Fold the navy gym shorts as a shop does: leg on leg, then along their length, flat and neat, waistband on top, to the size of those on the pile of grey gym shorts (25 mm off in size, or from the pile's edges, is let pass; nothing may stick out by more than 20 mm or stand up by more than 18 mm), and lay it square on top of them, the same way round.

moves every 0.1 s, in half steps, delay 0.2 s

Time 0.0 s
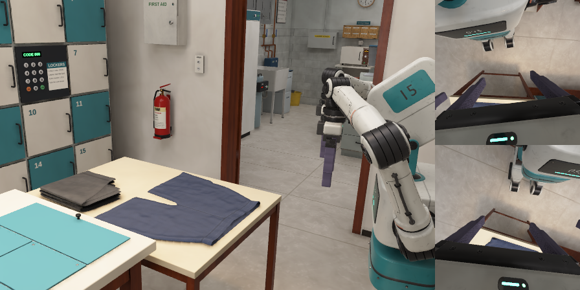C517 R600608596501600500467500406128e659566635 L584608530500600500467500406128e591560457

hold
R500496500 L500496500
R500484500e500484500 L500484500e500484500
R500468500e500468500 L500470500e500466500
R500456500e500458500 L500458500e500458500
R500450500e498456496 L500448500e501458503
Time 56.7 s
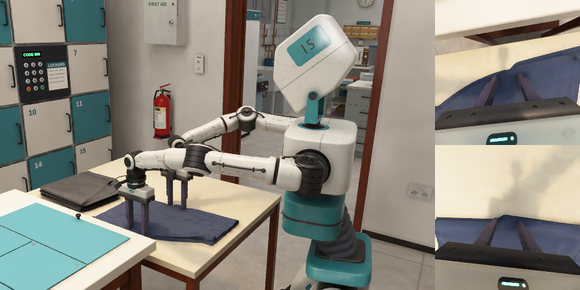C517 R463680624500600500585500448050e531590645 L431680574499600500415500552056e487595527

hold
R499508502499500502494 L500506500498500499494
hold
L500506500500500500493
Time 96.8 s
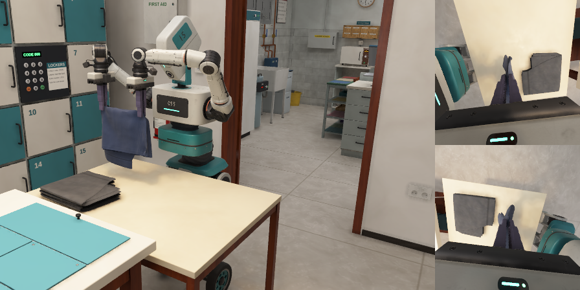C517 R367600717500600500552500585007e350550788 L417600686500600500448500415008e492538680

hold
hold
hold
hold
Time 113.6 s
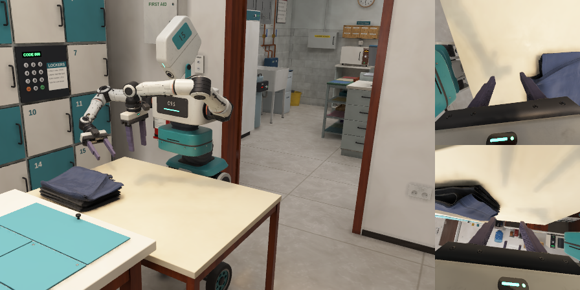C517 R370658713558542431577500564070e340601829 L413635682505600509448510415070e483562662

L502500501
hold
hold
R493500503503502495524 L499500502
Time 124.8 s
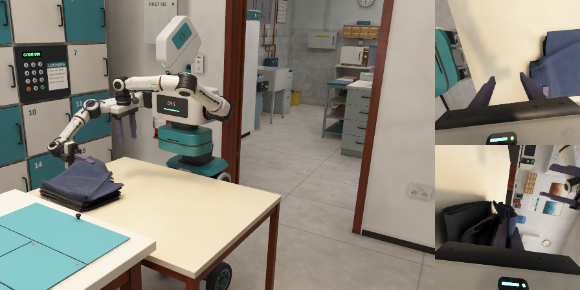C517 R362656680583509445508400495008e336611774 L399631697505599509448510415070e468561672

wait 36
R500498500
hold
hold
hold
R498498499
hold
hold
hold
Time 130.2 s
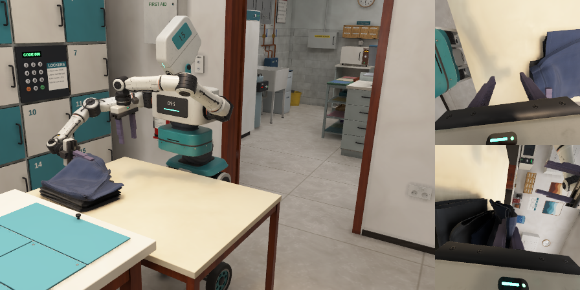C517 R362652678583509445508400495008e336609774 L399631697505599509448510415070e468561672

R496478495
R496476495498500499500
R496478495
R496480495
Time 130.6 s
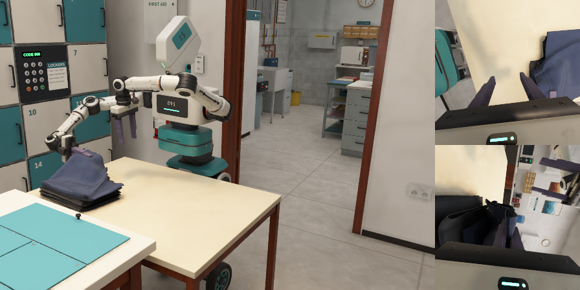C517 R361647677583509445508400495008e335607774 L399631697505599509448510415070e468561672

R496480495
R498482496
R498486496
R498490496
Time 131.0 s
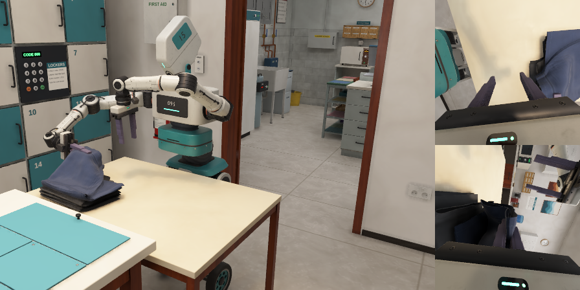C517 R360642676583509445507400495008e335605773 L399631697505599509448510415070e468561672

R499494497
hold
R500498500
hold
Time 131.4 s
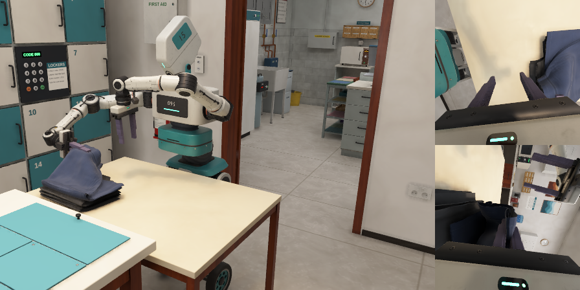C517 R360641675583509445507400495008e335604773 L399631697505599509448510415070e468561672

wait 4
Le497512493
Le494532484
L499500502e493544478
Le492544480
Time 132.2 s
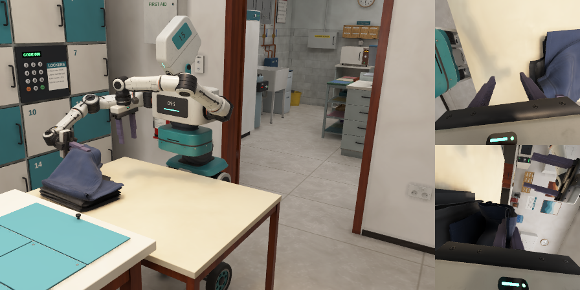C517 R360640675583509445507400495008e335604773 L399631697505599509448510415070e468562671

L497502501500504500530e491534489
L494506501498510503500e492518497
L490508500495516504500
L488508499494520505500
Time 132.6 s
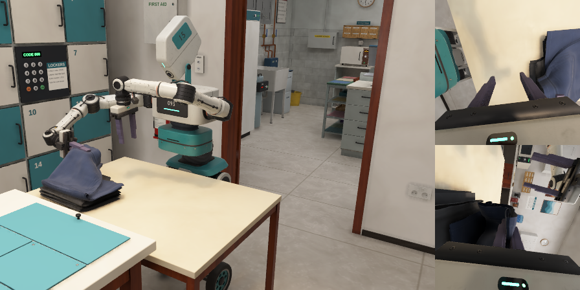C517 R360640675583509445507400495008e335604773 L399632697505599509447510416070e466570667

L488510499494520505500
L490512500494520505500
L488512499495520504500
L487510498492520504500
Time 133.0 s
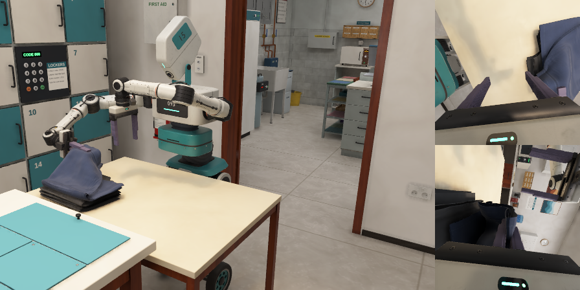C517 R360640675583509445507400495008e335604773 L396633697502600504436505423100e465571668

L487510498492520504500
L488512496491522506500
L488514496491524506500
L487512498489524505500
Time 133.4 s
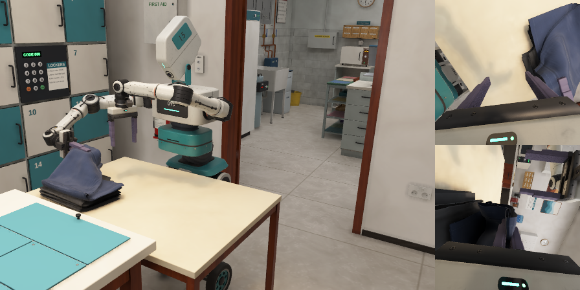C517 R360640675583509445507400495008e335604773 L394636697499600499425499434100e463572669

L485512497491524503500
L485512497489524505500
L485514494489524505500
L485514494488524504500
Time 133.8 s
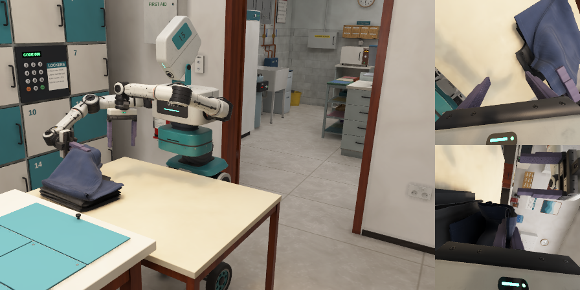C517 R360640675583509445507400495008e335604773 L391639696495600492414492449100e462572670

L483514496486526503500
L483514496486526503500
L485514494486526503500
L485514494485526504500
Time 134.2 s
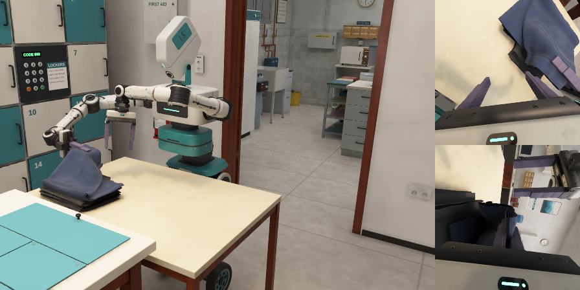C517 R360640675583509445507400495008e335604773 L387642695490598484407485468100e460573671

L483514493483528503500
L483514493482528502500
L480514494482530502500
L481516492481532499500
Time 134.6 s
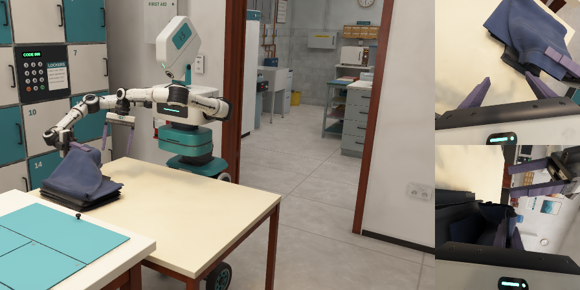C517 R360640675583509445507400495008e335604773 L384645694484596475402481490100e459573672

L481516492481532499500
L480516491478530500500
L480516491478530500500
L481516489478528500500
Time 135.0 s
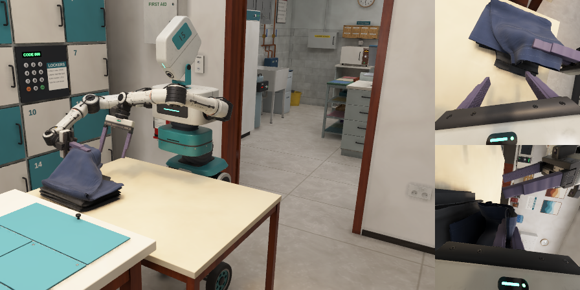C517 R360640675583509445507400495008e335604773 L379649692477591467403481516100e457574674

L484516489478526500500
L484514489478522500500e488512506
L484514489478518500500
L484516489480516501500
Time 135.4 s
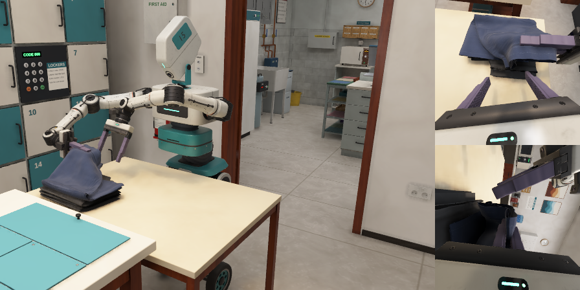C517 R360640675583509445507400495008e335604773 L375652690469585458409486539100e454574676

L485516487483514503500
L487516484485510504500
L489516485485506504500
L487514486485504504500
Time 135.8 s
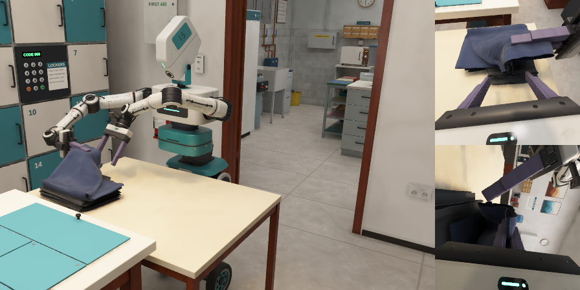C517 R360640675583509445507400495008e335604773 L372655687463578450415493552100e452576678

L489514485485504504500
L489514485487506505500
L489514485488504504500
L489514485488504504500e491520503
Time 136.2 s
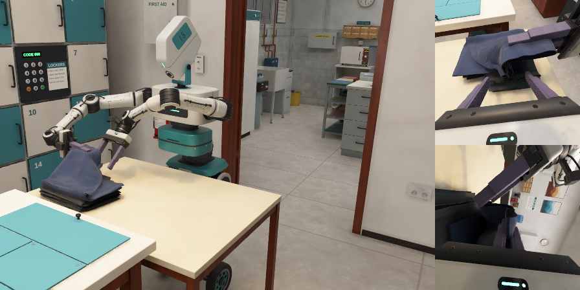C517 R360640675583509445507400495008e335604773 L369659684458571443417496556100e449578680

L489514485489504505500e494524498
L491514484489502505500e495528497
L490512486489500505500e493530500
L489512488491500506500e498526496
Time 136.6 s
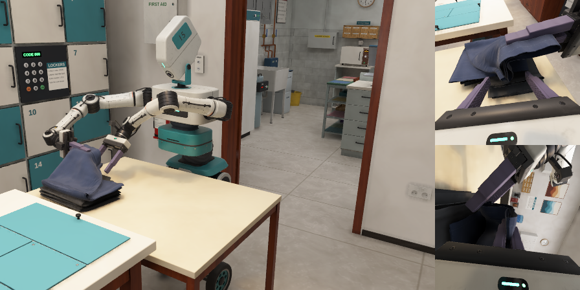C517 R360640675583509445507400495008e335604773 L366662680454564438419499559100e448582681

L492508490494502505500e497522498
L497504493
hold
hold
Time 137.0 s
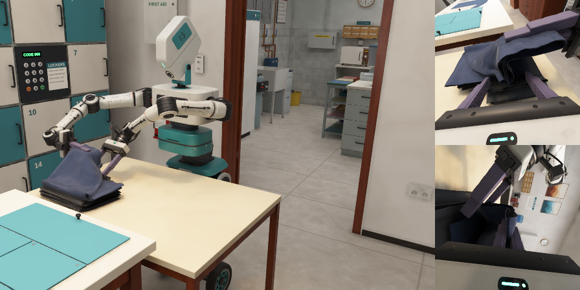C517 R360640675583509445507400495008e335604773 L364665678452558434419500559100e447587680

hold
L502508504
L505516506
L506518512501500498500
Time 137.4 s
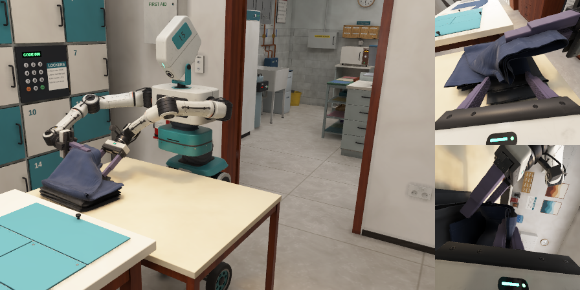C517 R360640675583509445507400495008e335604773 L364665677451557434420500560100e447588680

L509516516502500497500
L511512520504498498500
L514508522504500498500
L512506521504500498500
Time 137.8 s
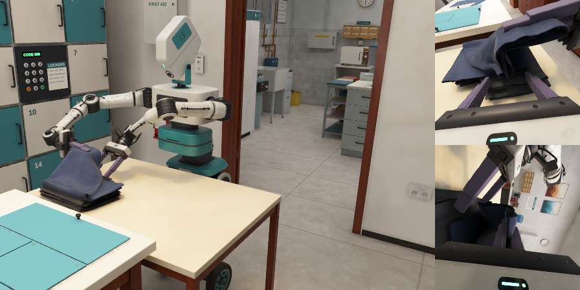C517 R360640675583509445507400495008e335604773 L366668679452558435420500559100e446590681

L510506517504500498500
L507510515502500497500
L504512508e498520499
L502514504e503526492
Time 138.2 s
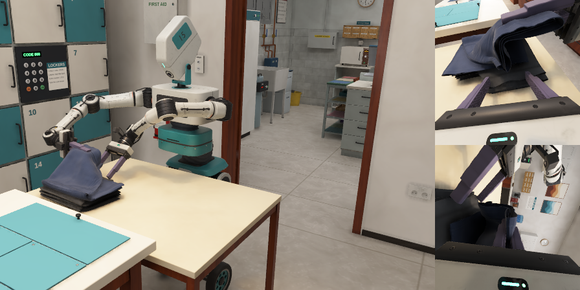C517 R360640675583509445507400495008e335604773 L368670684453561436419500559100e446590681

L502512501e502524494
L500508500
L500506500
hold
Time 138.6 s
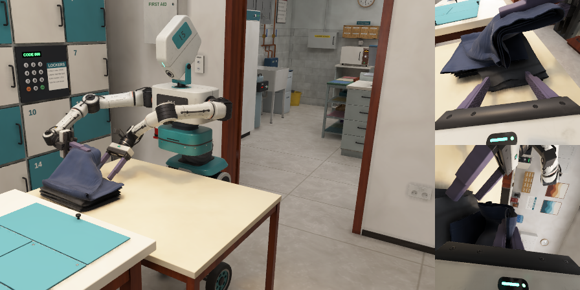C517 R360640675583509445507400495008e335604773 L369672685453561436419500559100e446594680

hold
L502504501
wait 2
L500496500
L500488500
L500484500499500502500
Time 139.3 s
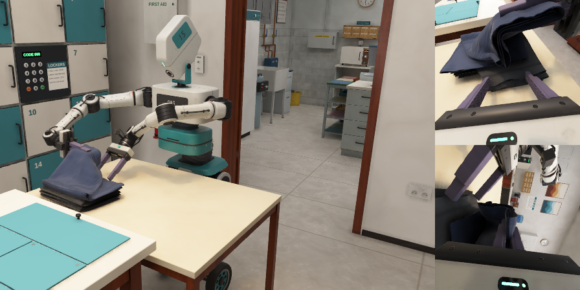C517 R360640675583509445507400495008e335604773 L369672684453561436419500559100e446595680

L499482497
L499480497499500502500
L498480496498500503500
L497482493495500504500
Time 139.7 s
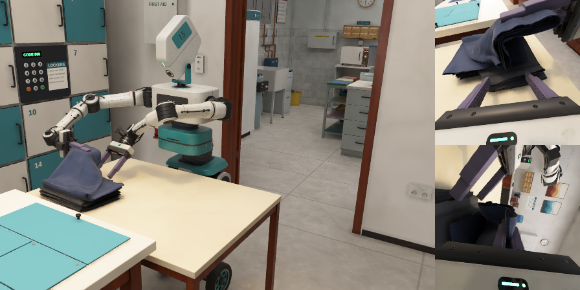C517 R360640675583509445507400495008e335604773 L369669685453560436420500559100e446593680

L497482491495500504500
L494484484495500504500
L492486477495500504500
L493490475492500504500
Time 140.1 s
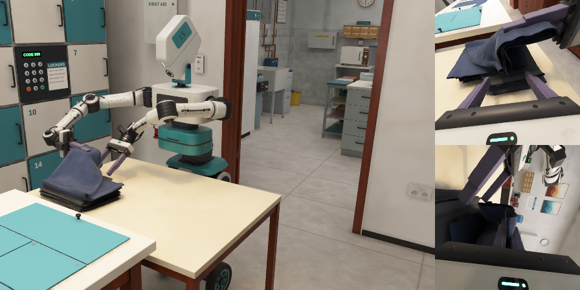C517 R360640675583509445507400495008e335604773 L368665683451558434420500559100e447591679

L495494475492500504500
L497496476495500504500
L499498477495500504500
L499500480495500504500
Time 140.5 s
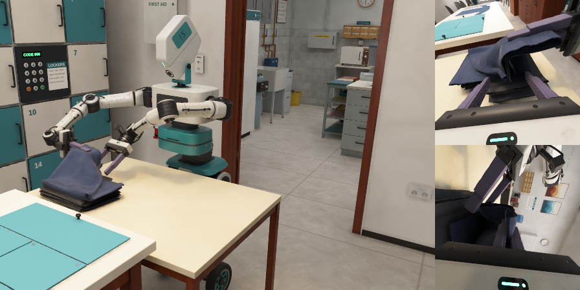C517 R360640675583509445507400495008e335604773 L367663678450553432420500559100e448590678

L503502482495500504500
L503500482
L502500487498500503500
hold
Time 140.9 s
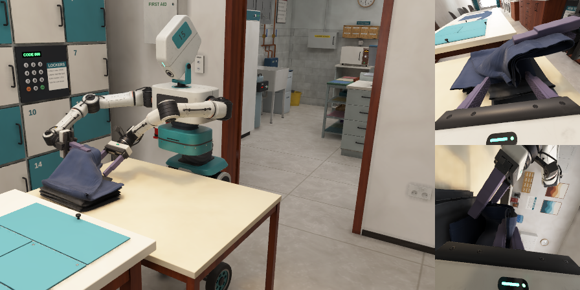C517 R360640675583509445507400495008e335604773 L367663673448549430420500559100e449591677

L501500498
hold
hold
hold
L501500498
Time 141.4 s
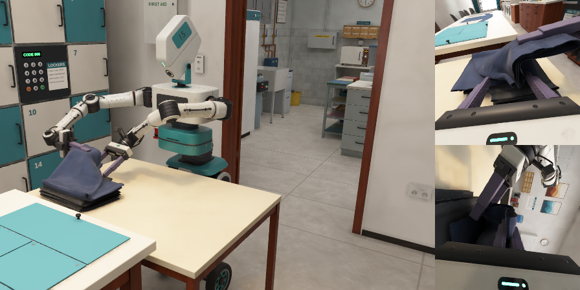C517 R360640675583509445507400495008e335604773 L367662672447547429420499559100e449591676

L504500498
L508500496
L509498494497500501500
L510498492
L512500494e504492498
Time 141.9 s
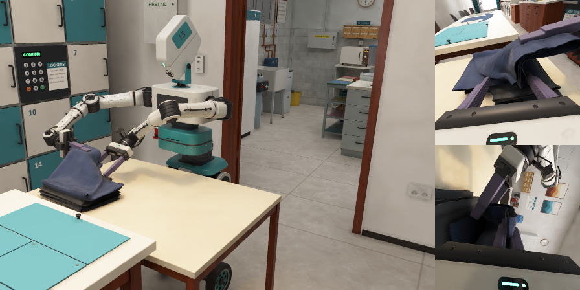C517 R360640675583509445507400495008e335604773 L368662671447547429420500559100e450591675

R500502500 L512500494
L512500494
L512498494
R502502501 L515500493499498502500
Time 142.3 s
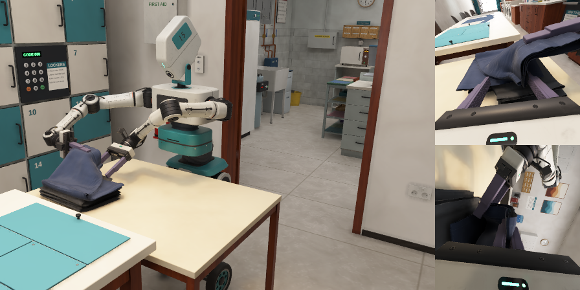C517 R360641675583509445507400495008e335604773 L370662669447546429420500560100e451589674

L515500493
R501502503 L515500493
R501504503 L516500491
R501508503 L516500491
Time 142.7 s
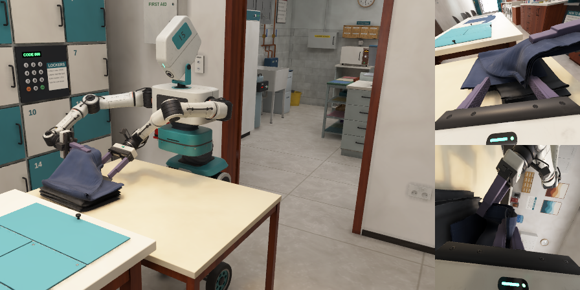C517 R360641675583509445507400495008e335604773 L374662668447546428419500559100e453589673

R502510504 L516500494497500501500
R504510505 L516500494
R503512507 L516502494
R503514507 L517500493
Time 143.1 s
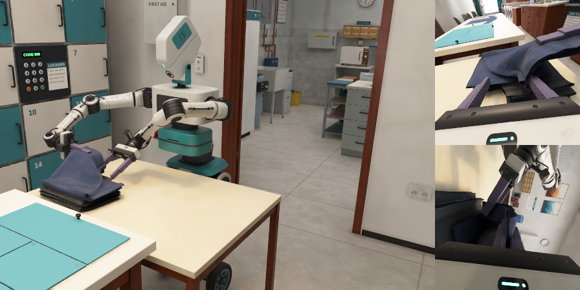C517 R360643676583508445507400495008e335605773 L377662666447545428419500559100e455588671

R504516505 L516500494
R504514505 L513500495499500502500
R502514504 L513502495
R501514506e501496498 L512502496
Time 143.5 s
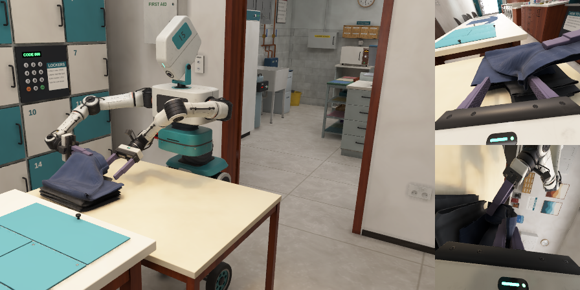C517 R361646677583508445507400496008e335606774 L381662665447544428419500559100e457588669

R504514505e501498498 L511502498e503494499
R504512505 L511502498
R501514506 L509504497499500502500
R502514504 L508504496
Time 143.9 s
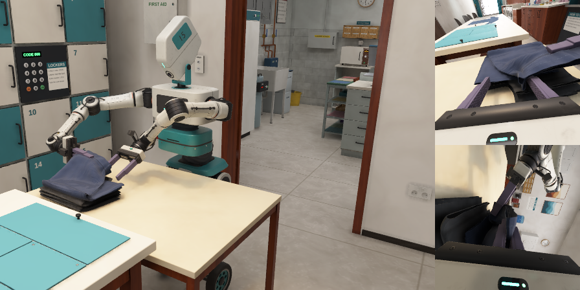C517 R362649678583508445507400496008e335607774 L383663664447544428419500559100e458588668

R502512504 L508504498
R502512504 L508504498
R502512504 L508504498
R502512504 L507504497
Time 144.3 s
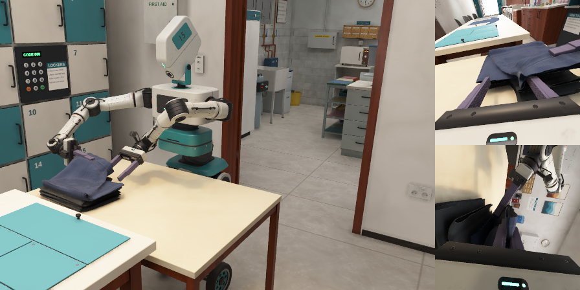C517 R362652679583508445507400496008e335608774 L385664664446543427419500559100e459588667

R502512504 L506504499497500501500
R502510504 L506504499
R502508504 L504504501500500500500
R502506501
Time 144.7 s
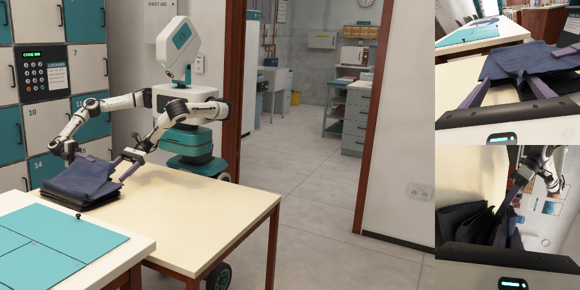C517 R363655680583508445507400495008e336610774 L387665664446542427420500559100e459588667

R500502500
hold
hold
hold
R500500500500500500512
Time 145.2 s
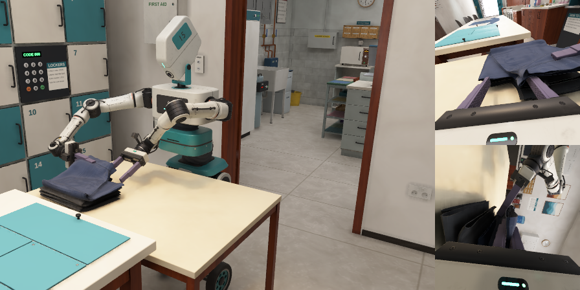C517 R363656680583509445507400495008e336610774 L387665664446542427419500559100e459589667

hold
R502500501
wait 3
R500500500500500500512
hold
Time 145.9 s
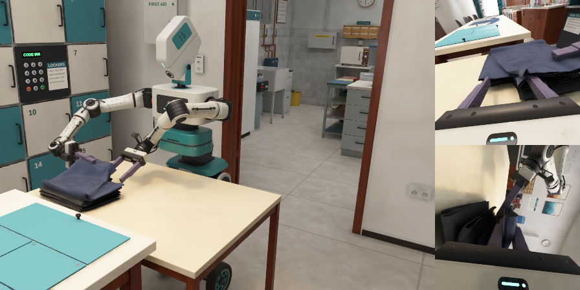C517 R363656681583508445507400496020e336610775 L387665664446542427419500559100e459589667

hold
hold
R501500503500500500512
hold
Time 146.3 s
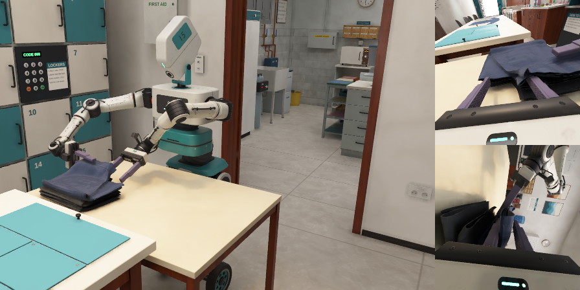C517 R363656681583508445507400496032e336610775 L387665664446542427419500559100e459589667

hold
hold
R500500500500500500513
hold
R502500501
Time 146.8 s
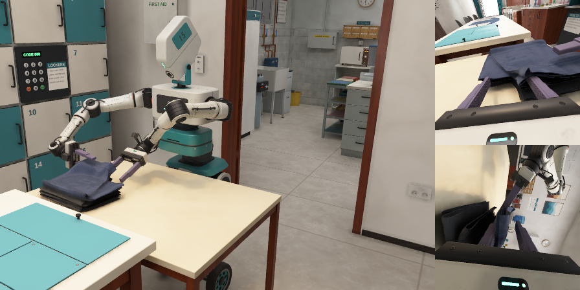C517 R363656681583508445507400496044e336610775 L387665664446542427419500559100e459589667

hold
R500500500500500500512
R500500500
hold
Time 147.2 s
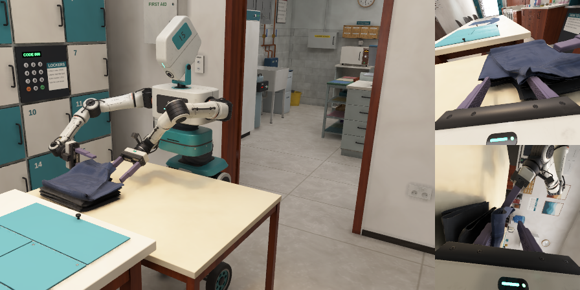C517 R363656681583508445507400496058e335610775 L387665664446542427419500559100e459589667

hold
R502500501500500500512
hold
hold
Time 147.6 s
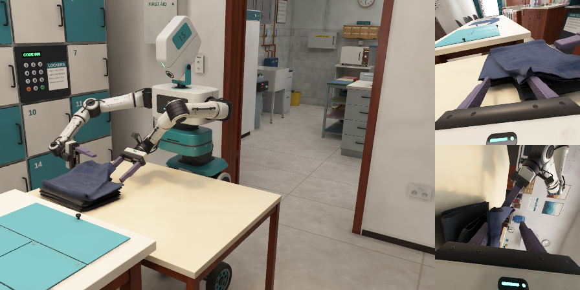C517 R363656681583508445507400496079e335610775 L387665664446542427419500559100e459589667

R499500502
R499500502500500500512
hold
hold
hold
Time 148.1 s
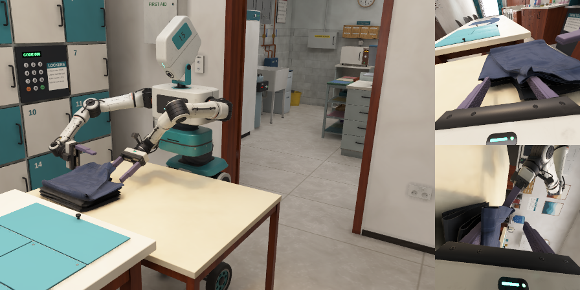C517 R363656681583508445507400496094e335610776 L387665664446542427419500559100e459589667

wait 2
R504500505 L502502501501500498500
R506500509 L504502505
R506500512 L507502507504500498500
R508500513 L508502510507500497500
R508500513 L509500511505500496500
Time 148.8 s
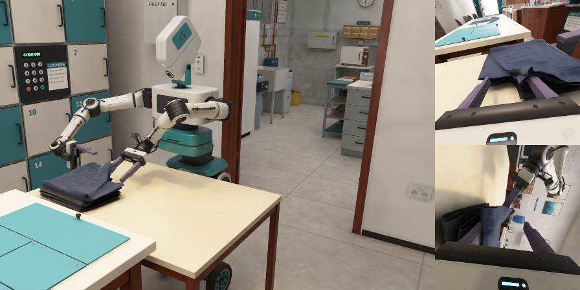C517 R364656682583508445507400495094e335610777 L387665664447543427419500559100e459589667

R508500513 L509500511505500496500
R509500516 L511502512506500495500
R510500517 L513502514509500494500
R510500517 L511502515509500494500
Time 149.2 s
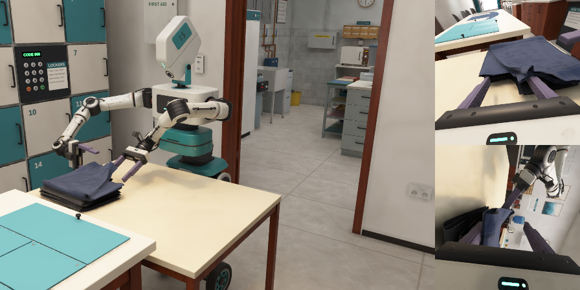C517 R366656685583508445507400496094e334609780 L389666666448548429420500559100e460588666

R510500517 L511502515509500494500
R510500517 L513502516509500494500e506488499
R509500516 L515500517509500494500
R509500516 L514500519510500492500
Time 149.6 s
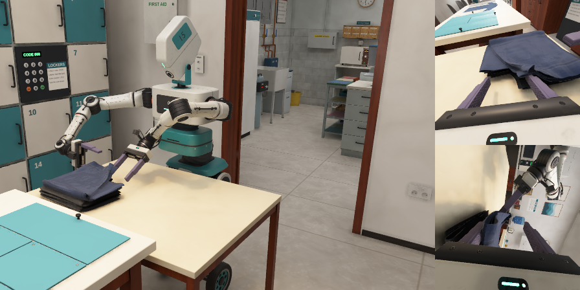C517 R368656689583508445507400496094e333608784 L392666670450554433420500559100e462587665

R507498517 L515500517510500492500
R507498517 L515502517510500492500
R507500515 L515502517510500492500
R508500513 L513502516510500492500
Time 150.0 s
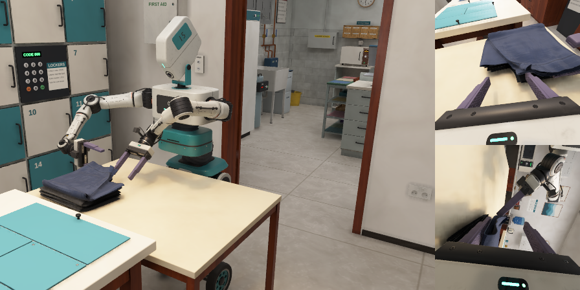C517 R370656692583508445507400495094e333607788 L395666673453562437420500559100e464584664

R506500512 L513502514509500494500
R504500508 L506500509505500496500
R501500503
hold
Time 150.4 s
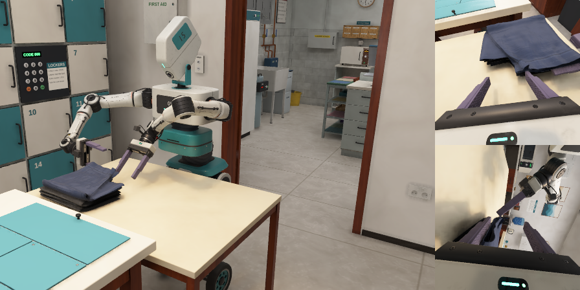C517 R371656695583508445507400495094e332607791 L398666677456569442420500559100e466583663

hold
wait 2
L502492501
L501484503
L497476505
